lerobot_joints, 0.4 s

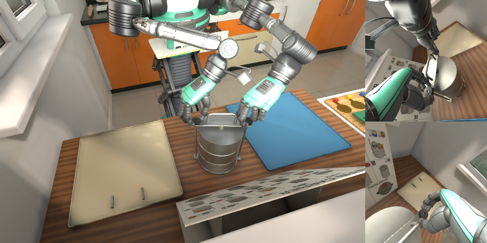R joints 105 16 -106 66 76 -107 133, 591 -155 205, 1 0 -100, 6 -100 0, 23, tips 15 25 125, 25 62 125, 7 64 125, -10 43 56, -22 42 51. L joints 90 1 -67 26 98 -73 -60, 655 -6 206, 1 0 -100, -19 98 0, 21, tips 18 -28 124, 25 -64 126, 6 -65 126, -10 -43 56, -22 -42 51. Torso joints 254. Base. Camera 987 -325 624, -68 22 -70, 35 94 -5
{"right_j1.pos": 104.6, "right_j2.pos": 15.9, "right_j3.pos": -105.9, "right_j4.pos": 66.1, "right_j5.pos": 75.9, "right_j6.pos": -106.8, "right_j7.pos": 133.1, "right_grip.pos": 24, "right_thumb_x.pos": 15.3, "right_thumb_y.pos": 25.4, "right_thumb_z.pos": 124.7, "right_index_x.pos": 24.9, "right_index_y.pos": 62.3, "right_index_z.pos": 125.4, "right_middle_x.pos": 6.6, "right_middle_y.pos": 64.1, "right_middle_z.pos": 125.2, "right_ring_x.pos": -10.0, "right_ring_y.pos": 43.2, "right_ring_z.pos": 55.8, "right_little_x.pos": -21.8, "right_little_y.pos": 41.6, "right_little_z.pos": 51.2, "left_j1.pos": 90.0, "left_j2.pos": 1.3, "left_j3.pos": -67.2, "left_j4.pos": 25.9, "left_j5.pos": 98.3, "left_j6.pos": -73.5, "left_j7.pos": -60.2, "left_grip.pos": 22, "left_thumb_x.pos": 17.8, "left_thumb_y.pos": -28.1, "left_thumb_z.pos": 124.5, "left_index_x.pos": 24.9, "left_index_y.pos": -63.8, "left_index_z.pos": 126.3, "left_middle_x.pos": 5.8, "left_middle_y.pos": -65.4, "left_middle_z.pos": 125.5, "left_ring_x.pos": -10.5, "left_ring_y.pos": -43.4, "left_ring_z.pos": 55.5, "left_little_x.pos": -21.9, "left_little_y.pos": -41.7, "left_little_z.pos": 50.9, "t1.pos": 254.1, "forward.pos": 0.0, "left.pos": 0.0, "turn_left.pos": 0.0}

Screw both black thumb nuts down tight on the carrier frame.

{"right_j1.pos": 109.6, "right_j2.pos": 28.2, "right_j3.pos": -109.4, "right_j4.pos": 87.6, "right_j5.pos": 67.0, "right_j6.pos": -90.2, "right_j7.pos": 111.5, "right_grip.pos": 38, "right_thumb_x.pos": 14.6, "right_thumb_y.pos": 19.2, "right_thumb_z.pos": 124.6, "right_index_x.pos": 23.9, "right_index_y.pos": 72.1, "right_index_z.pos": 125.4, "right_middle_x.pos": 6.6, "right_middle_y.pos": 70.9, "right_middle_z.pos": 125.2, "right_ring_x.pos": -10.0, "right_ring_y.pos": 42.2, "right_ring_z.pos": 58.7, "right_little_x.pos": -20.8, "right_little_y.pos": 39.5, "right_little_z.pos": 56.2, "left_j1.pos": 90.1, "left_j2.pos": 1.1, "left_j3.pos": -67.2, "left_j4.pos": 25.5, "left_j5.pos": 98.3, "left_j6.pos": -73.6, "left_j7.pos": -60.5, "left_grip.pos": 38, "left_thumb_x.pos": 15.2, "left_thumb_y.pos": -21.7, "left_thumb_z.pos": 124.4, "left_index_x.pos": 23.9, "left_index_y.pos": -73.5, "left_index_z.pos": 125.2, "left_middle_x.pos": 5.8, "left_middle_y.pos": -71.7, "left_middle_z.pos": 125.6, "left_ring_x.pos": -10.4, "left_ring_y.pos": -41.4, "left_ring_z.pos": 59.5, "left_little_x.pos": -21.9, "left_little_y.pos": -40.7, "left_little_z.pos": 54.0, "t1.pos": 253.7, "forward.pos": -0.1, "left.pos": 0.1, "turn_left.pos": 0.0}
